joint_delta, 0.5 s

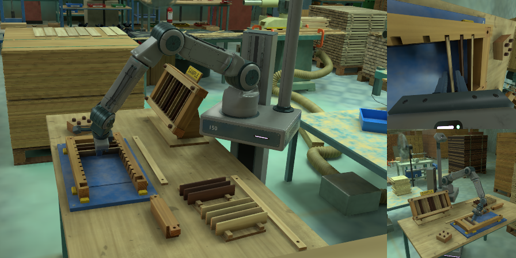R joints 32 60 -10 87 -38 46 38, 418 -443 50, -41 -40 -82, -58 -57 58, 19. Torso joints 613. Base. Camera 1730 533 754, -86 -38 -35, -42 91 4

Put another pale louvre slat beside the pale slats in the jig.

R492484502506505512499501 B500500500
